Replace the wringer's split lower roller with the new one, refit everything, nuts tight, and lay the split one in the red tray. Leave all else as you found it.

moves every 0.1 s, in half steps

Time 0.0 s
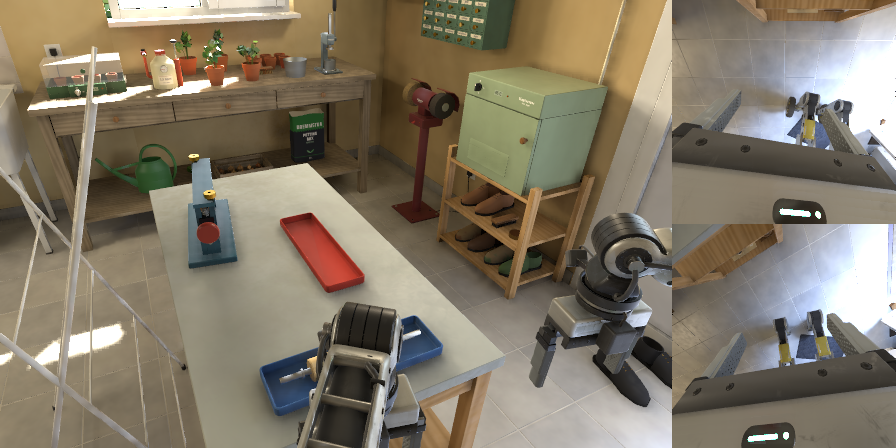C531 R583627359500600500598500520110e651584336 L506634329500600500598500520110e493586258

hold
R500496500 L500496500
R500488500e500488500 L500488500e500488500
R500478500e500476500 L500476500e500476500
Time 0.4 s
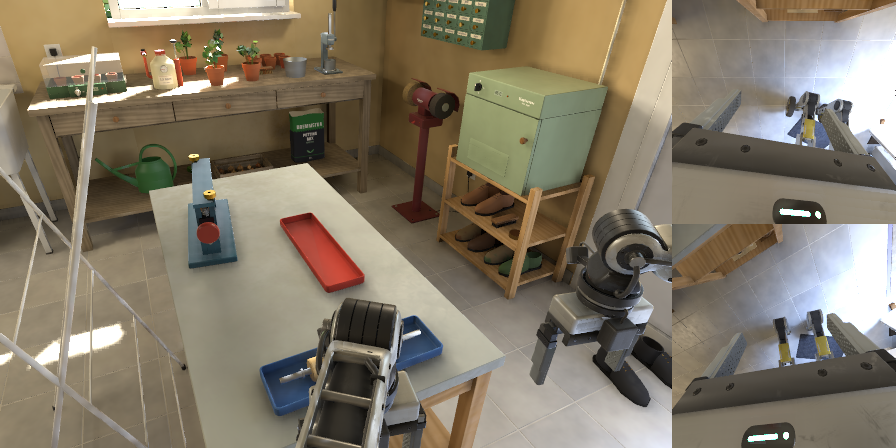C531 R583625359500600500598500520110e651583336 L506632329500600500598500520110e493585258

R500468500e500466500 L500466500e500466500
R500458500e500460500 L500458500e500460500
R500448500e499456498 L500450500e503454500
R500450500e499456498 L500452500e503456500
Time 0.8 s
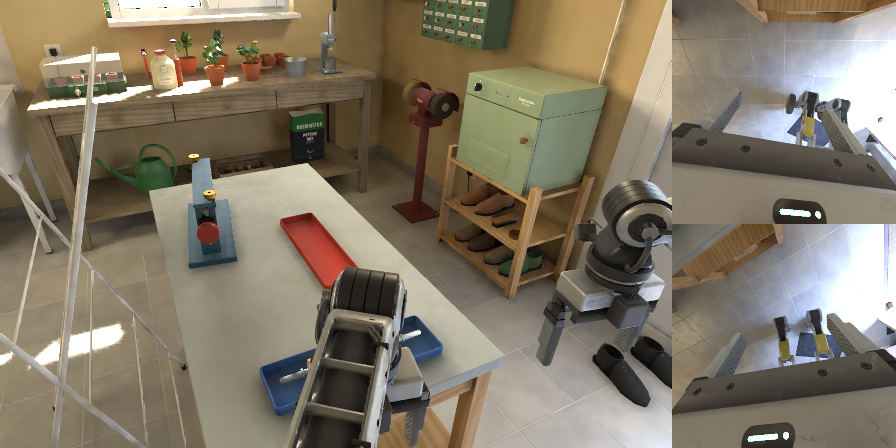C531 R583615359500600500598500520110e651574336 L506622329500600500598500520110e493577258

R500458500e500458500 L500458500e500458500
R500458500e500458500 L500458500e500458500
R500460500e500460500 L500460500e500460500
R500460500e500460500 L500460500e500460500
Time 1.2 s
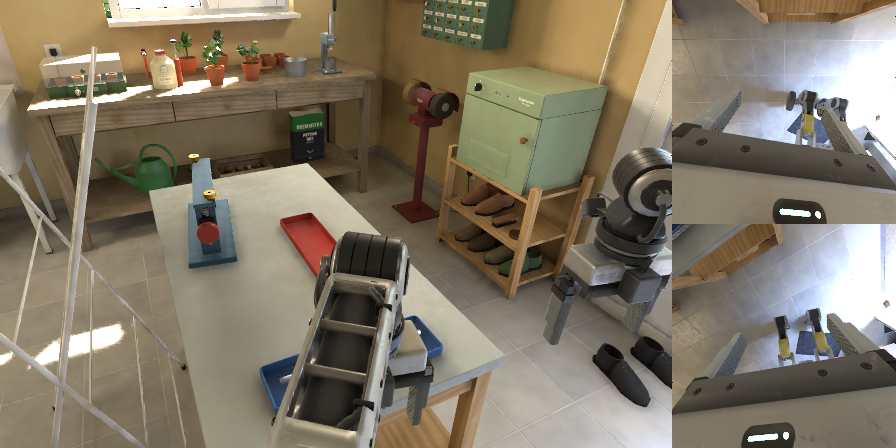C531 R583606359500600500598500520110e650565336 L506613329500600500598500520110e493567259

R500460500e500460500 L500460500e500460500
R500462500e500460500 L500462500e500460500
R500462500e500460500 L500462500e500460500
R500460500e500460500 L500460500e500460500
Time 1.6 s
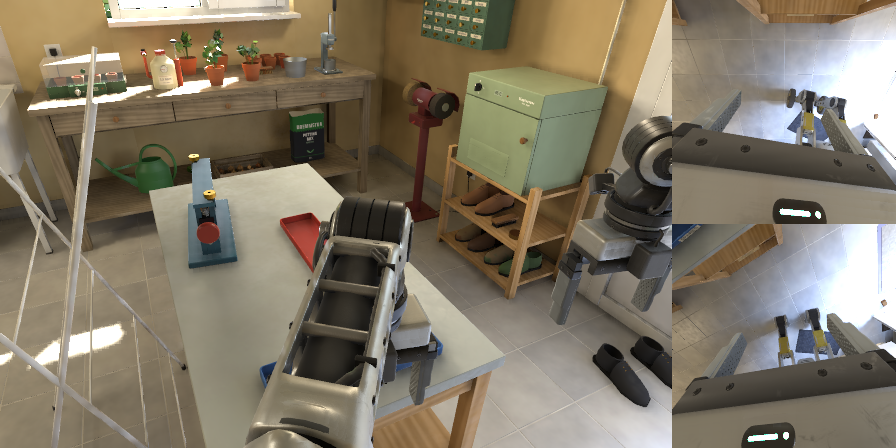C531 R583597359500600500598500520110e650556335 L506604329500600500598500520110e493558259

R500460500e500460500 L500460500e500460500
R500462500e500462500 L500462500e500462500
R500464500e501464502 L500464500e500464500
R500462500e500462500 L500462500e500462500
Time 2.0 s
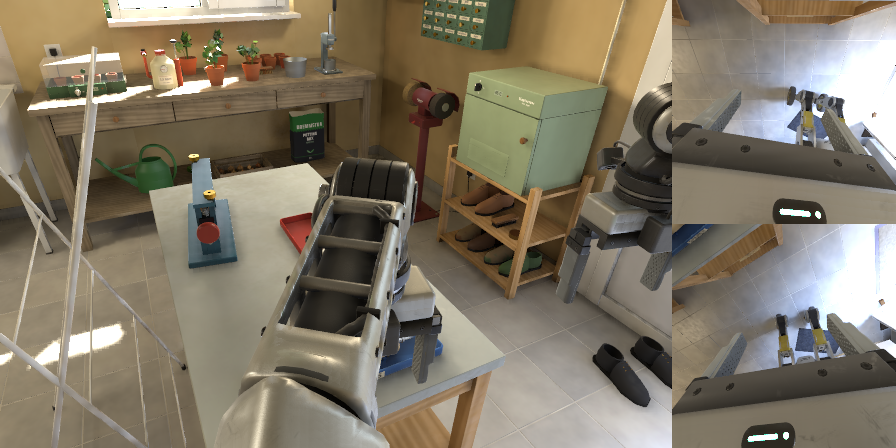C531 R583588359500600500598500520110e650548336 L506595329500600500598500520110e493550259

R500462500e500460500 L500462500e500462500
R500462500e500462500 L500462500e500462500
R500468500e501464502 L500468500e497464500
R500478500e502468503 L500478500e496470498
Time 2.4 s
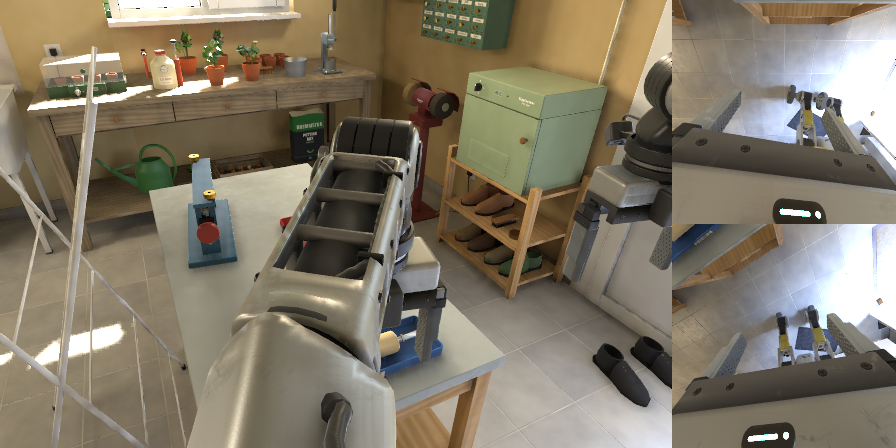C531 R583581359500600500598500520110e651539336 L506588329500600500598500520110e493542259

R500490500e502482503 L500490500e497484500
L500498500
hold
hold
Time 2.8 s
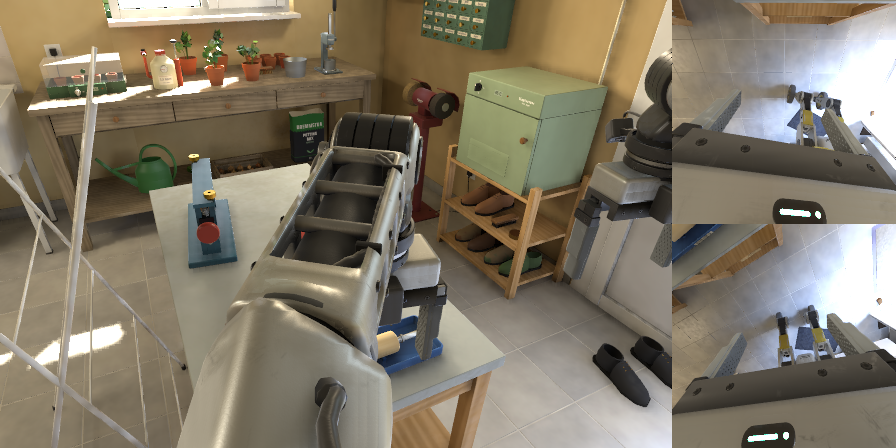C531 R583580359500600500598500520110e651537336 L506587329500600500598500520110e493540258

hold
hold
B500500497
B500500489
B500500480
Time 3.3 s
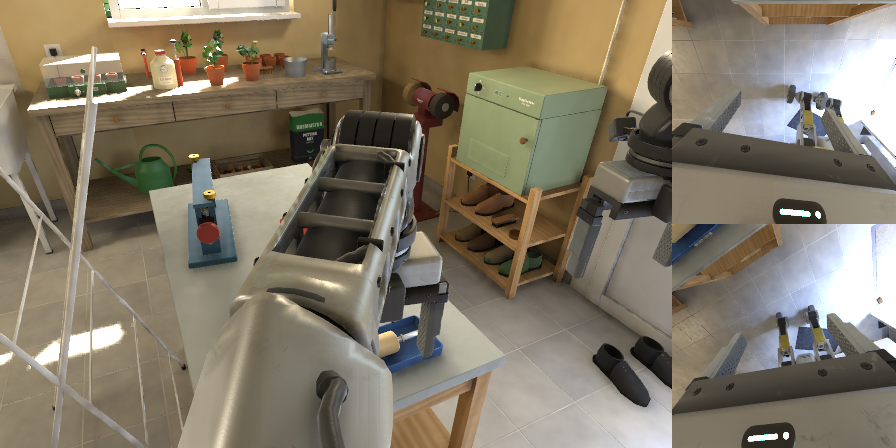C531 R585580359500600500598500518110e652537335 L507587330500600500598500519110e493540260

B500500470
L501500502 B500500461
B500500453
R503500500 B500500445
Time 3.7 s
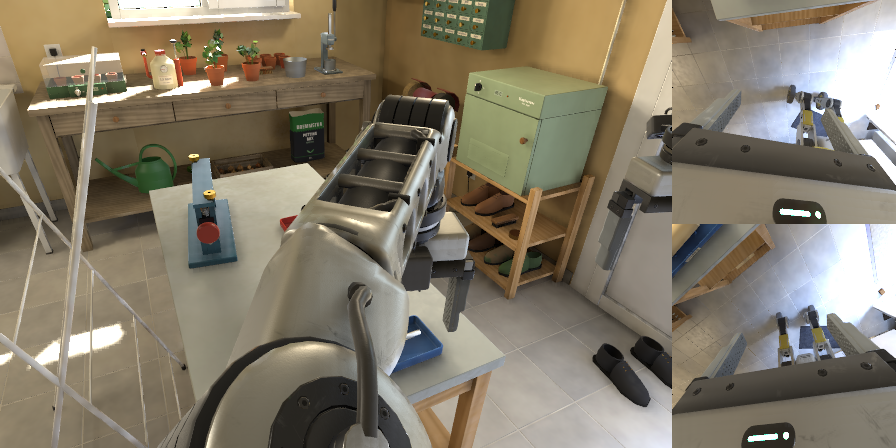C531 R597580361500600500600500507110e661537330 L517587342500600500600500507110e495540274

L501498502 B500500438
B500500433
B500500428
L502500499 B500500425
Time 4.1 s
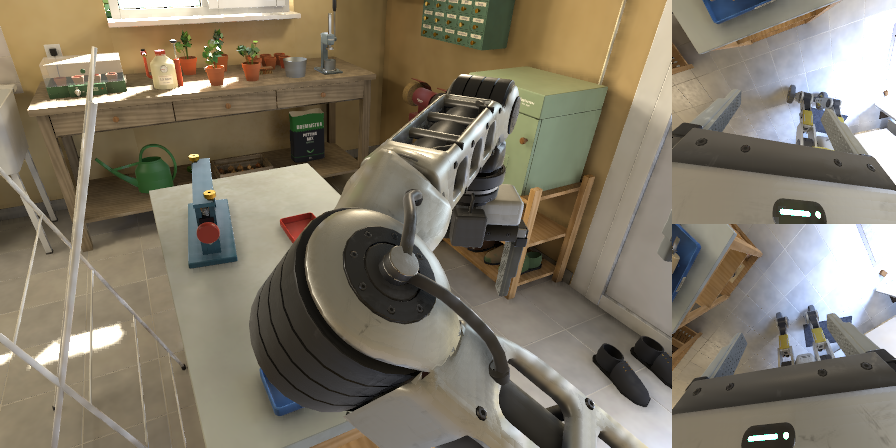C531 R619580362500600500599500487110e676537319 L537587360500600500599500487110e501539298

B500500422
B500500421
B500500420
B500500422
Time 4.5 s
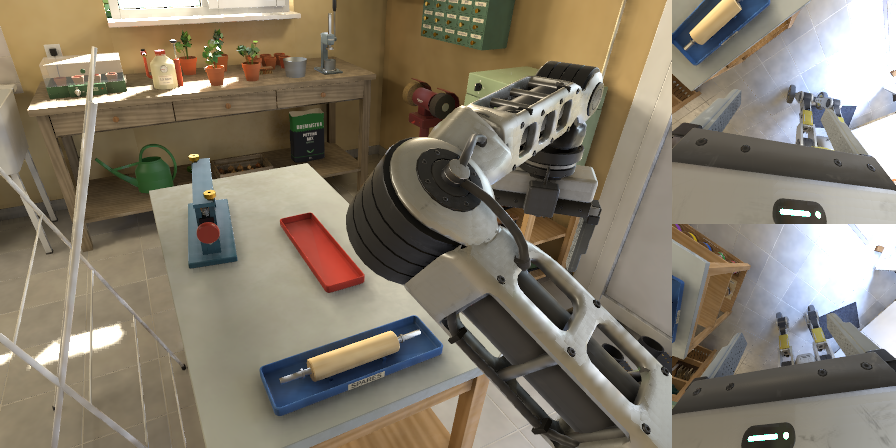C531 R646580357500600500593500463110e690537302 L565587375500600500593500463110e515539323

B500500424
B500500427
B500500432
B500500438
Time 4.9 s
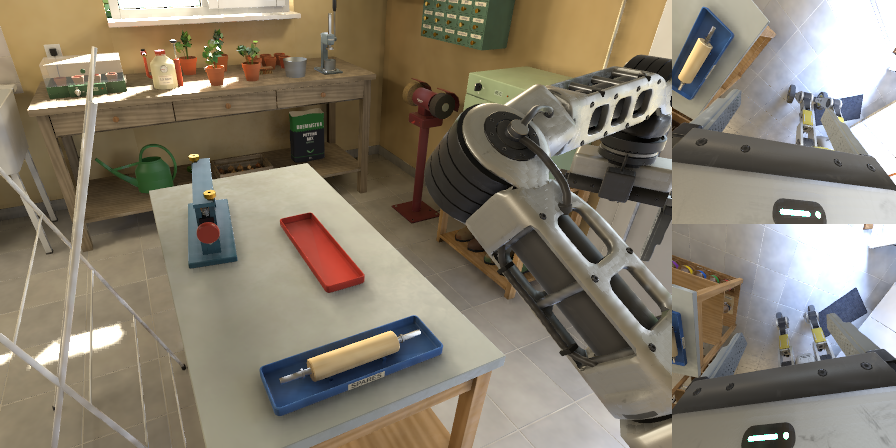C531 R668580347500600500582500443110e699537283 L594587382500600500582500443110e534539343

B500500445
L498500501 B500500452
B500500460
B500500468
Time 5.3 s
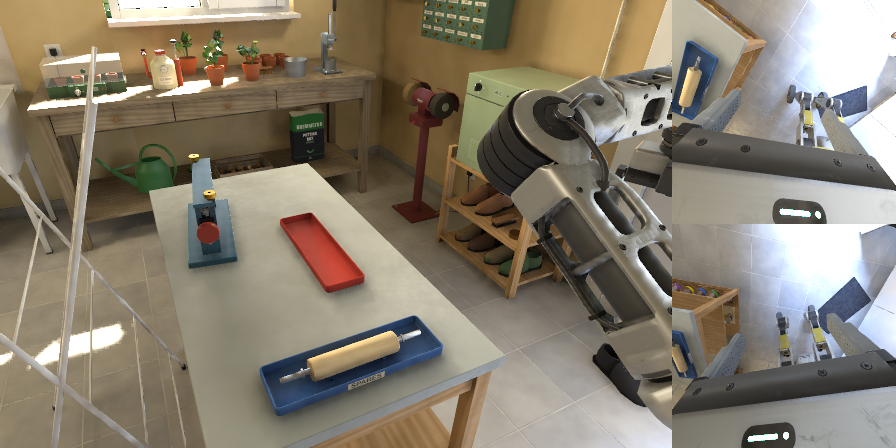C531 R682580338500600500573500431110e702537270 L613587384500600500573500432110e548539354

B500500478
R498500501 L497500500 B500500488
hold
B503500502
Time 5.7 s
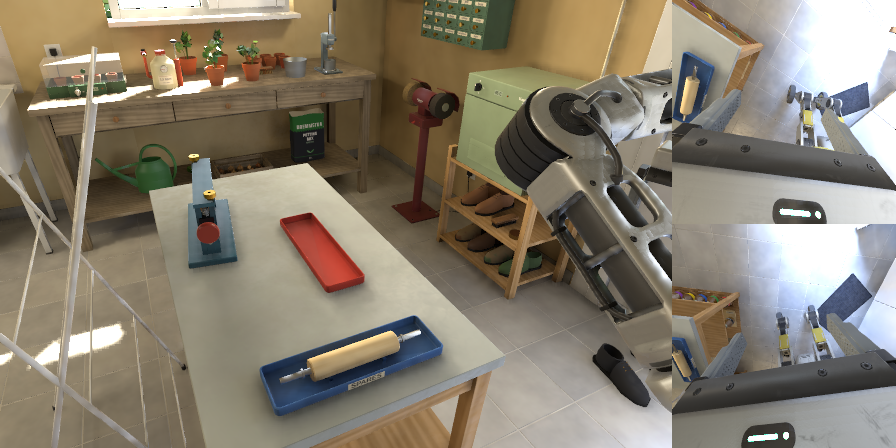C531 R685580335500600500570500428110e703537266 L619587384500600500570500428110e552539357

B507500505
R501500502 B511500507
B515500509
B519500512
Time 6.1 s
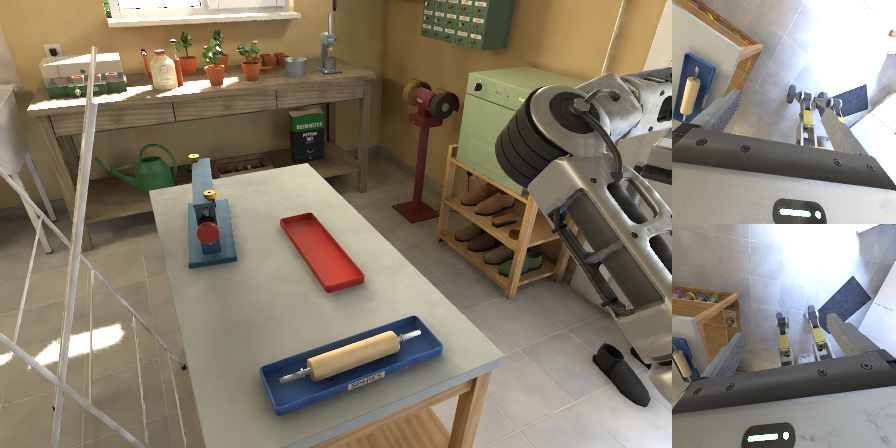C531 R687580339500600500571500430110e706537271 L619587387500600500571500430110e553540358

B523500515
B527501518
B531501520
L498500501 B534501522
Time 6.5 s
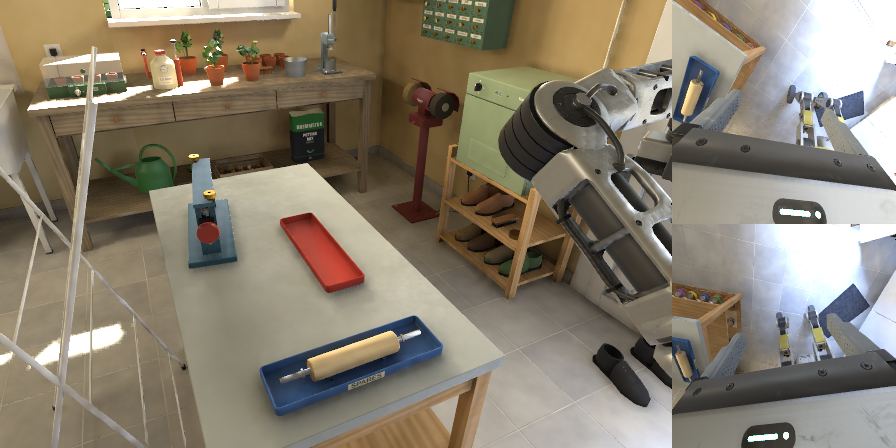C531 R690580352500600500575500434110e713537284 L620587395500600500575500434110e556540364

B537501524
B541501527
R500500503 B544501529
R500502503 B548501531
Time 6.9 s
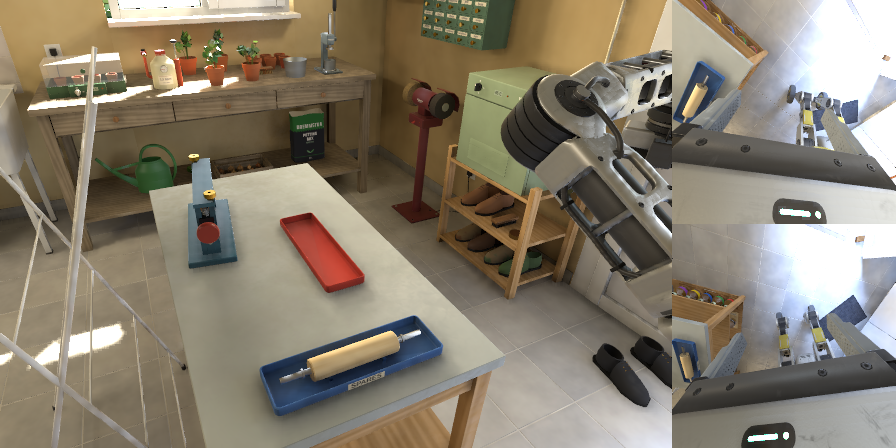C531 R694580371500600500580500440110e722537305 L621587408500600500580500440110e559540371

B551501533
B553502535
B556502537
B559502538
